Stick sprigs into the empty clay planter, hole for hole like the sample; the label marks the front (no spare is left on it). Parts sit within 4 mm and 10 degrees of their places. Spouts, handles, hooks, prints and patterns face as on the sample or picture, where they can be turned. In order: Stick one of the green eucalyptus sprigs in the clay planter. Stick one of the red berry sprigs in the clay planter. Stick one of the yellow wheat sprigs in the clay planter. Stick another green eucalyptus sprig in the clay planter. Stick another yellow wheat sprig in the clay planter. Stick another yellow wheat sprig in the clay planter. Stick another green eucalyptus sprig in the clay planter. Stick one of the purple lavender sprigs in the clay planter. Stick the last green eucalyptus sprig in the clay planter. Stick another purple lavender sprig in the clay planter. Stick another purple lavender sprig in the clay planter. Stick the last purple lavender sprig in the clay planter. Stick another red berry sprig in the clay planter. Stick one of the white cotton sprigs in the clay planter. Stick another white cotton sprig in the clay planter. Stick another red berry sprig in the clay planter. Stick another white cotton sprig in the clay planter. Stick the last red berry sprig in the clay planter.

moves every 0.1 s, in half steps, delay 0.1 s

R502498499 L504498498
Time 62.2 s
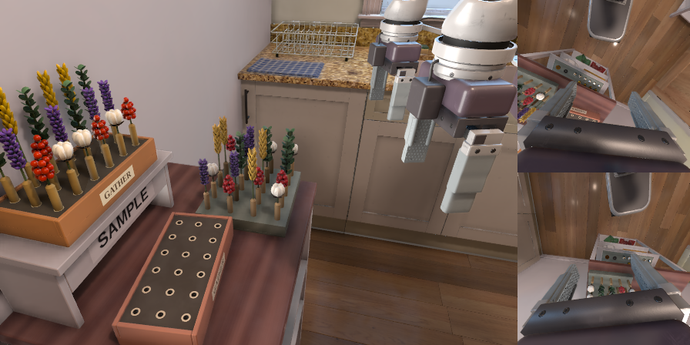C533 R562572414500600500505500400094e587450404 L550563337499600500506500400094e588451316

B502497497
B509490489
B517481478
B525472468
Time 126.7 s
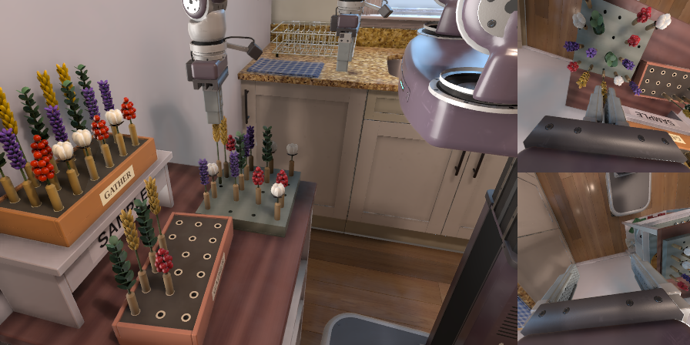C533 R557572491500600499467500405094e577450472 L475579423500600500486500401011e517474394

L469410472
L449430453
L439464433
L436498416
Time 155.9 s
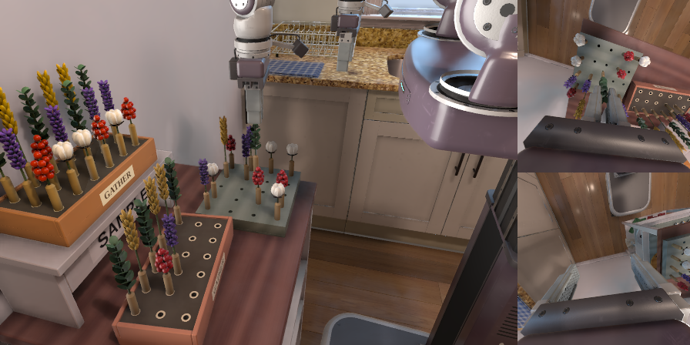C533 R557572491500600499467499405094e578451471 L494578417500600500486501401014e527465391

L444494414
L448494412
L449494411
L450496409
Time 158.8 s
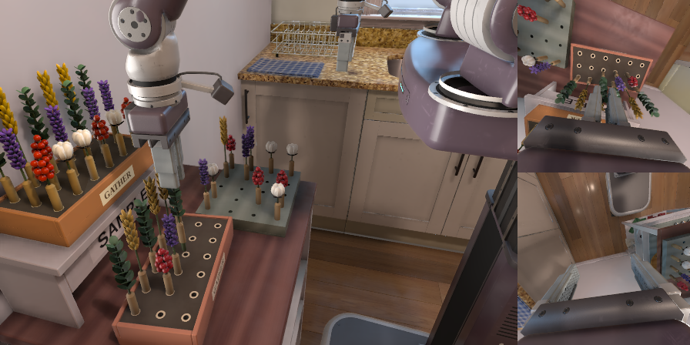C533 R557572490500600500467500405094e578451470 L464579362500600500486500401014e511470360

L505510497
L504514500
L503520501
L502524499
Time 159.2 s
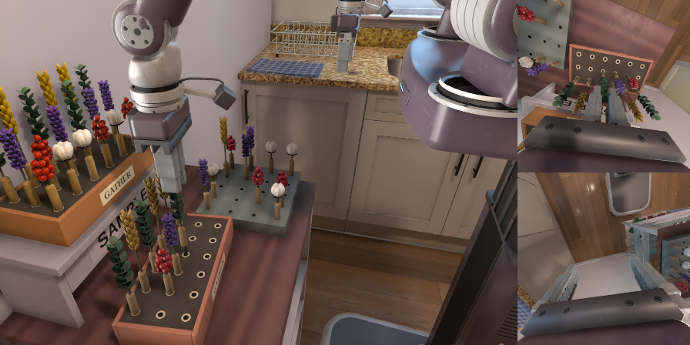C533 R557572490500600500467500405094e578451470 L465581362500600500486500401014e510471360

L502520499
L502514499
L504510500
L504506500
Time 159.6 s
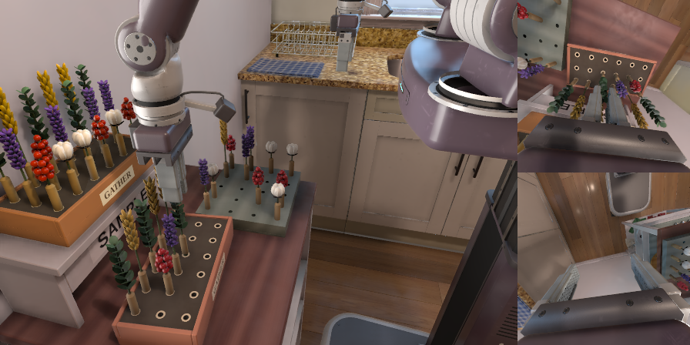C533 R557572490500600500467500405094e578451470 L464586362500600500486500401014e508474360

hold
hold
hold
L502500499500500500520
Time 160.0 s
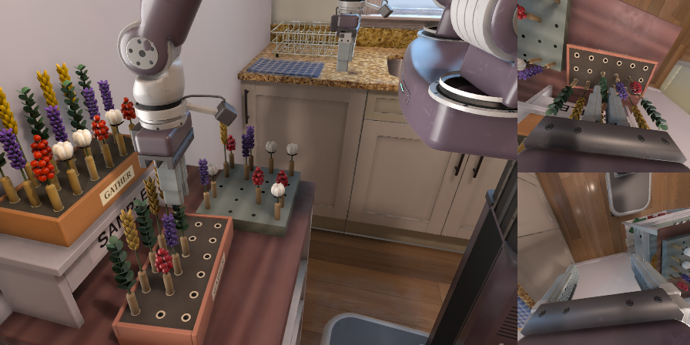C533 R557572490500600500467500405094e578451470 L465587362500600500486500401014e508475360

hold
L502498499
hold
hold
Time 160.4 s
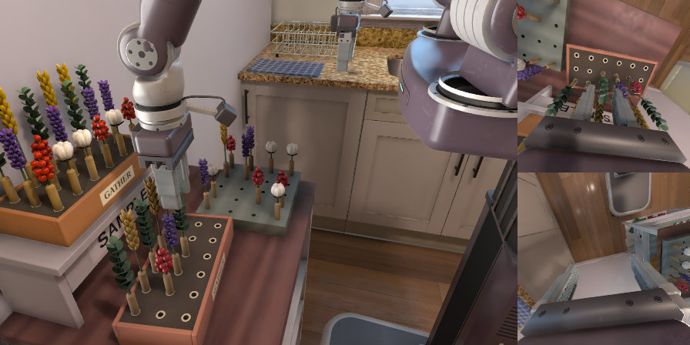C533 R557572490500600500467500405094e578451470 L465587362500600500486500401034e508475360

hold
hold
hold
hold
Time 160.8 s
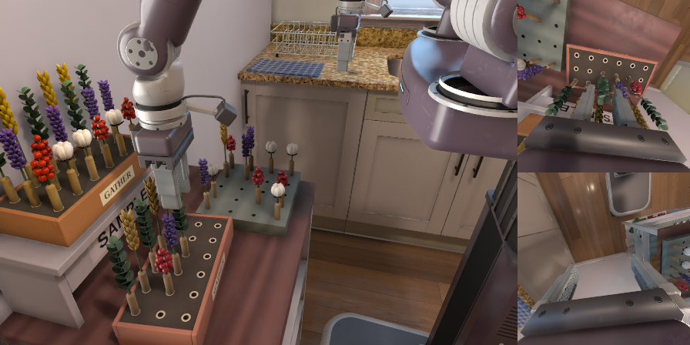C533 R557572490500600500467500405094e578451470 L465587362500600500486500401034e508475360

hold
L503478501
L505458504
L515440519
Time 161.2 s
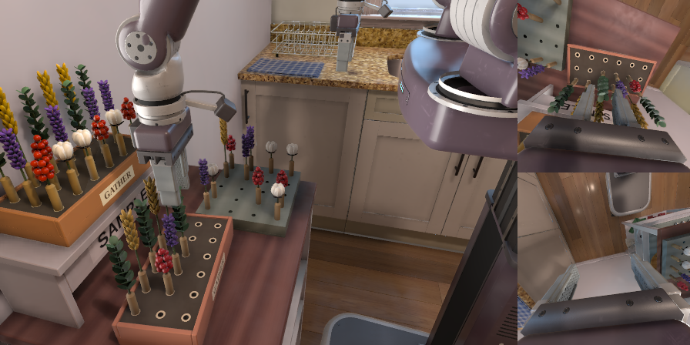C533 R557572490500600500467500405094e578451470 L465584362499600500486500401034e509474360

L525434537
L538456561
L547488582
L547504591
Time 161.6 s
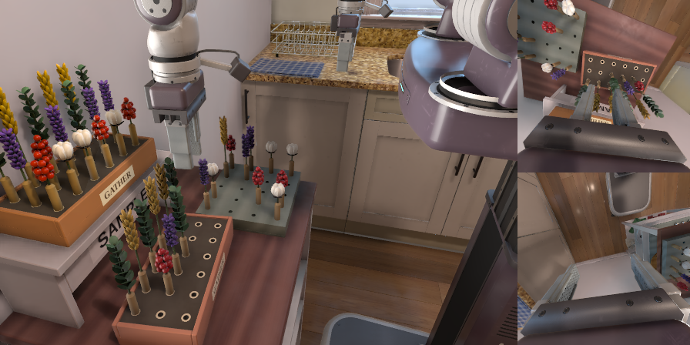C533 R557572490500600500467500405094e578451470 L471574373499600500486500401034e516465364

L546506593
L543504595
L543506595
L539506597
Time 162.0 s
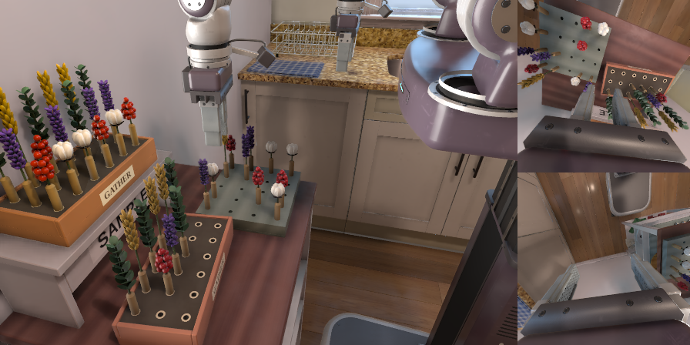C533 R557572490500600500467500405094e578451470 L480575393499600499486499401034e521464376

L535506597
L531508599
L527510599
L521510589
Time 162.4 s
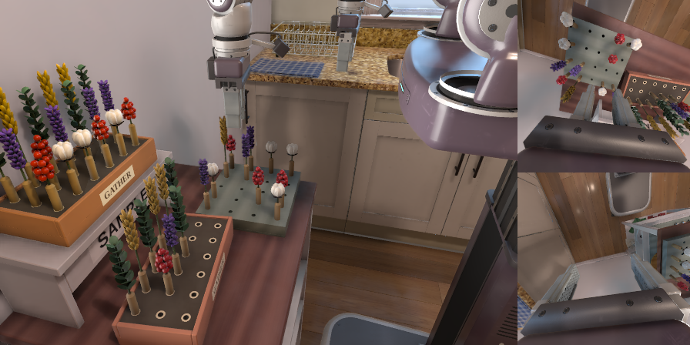C533 R557572491500600500467500405094e578451470 L487577415500600499486499401034e524466388

L517510573
L512512551
L507510530
L503510514
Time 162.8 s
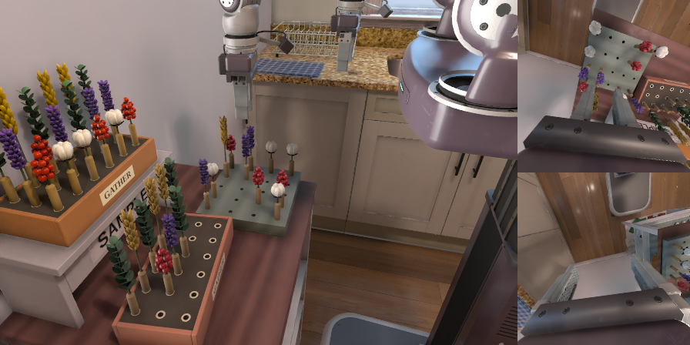C533 R557572491500600499467500405094e578451470 L490579429500600500486500401034e526470397

L502510504500500500500
L501506497
L501502497
hold
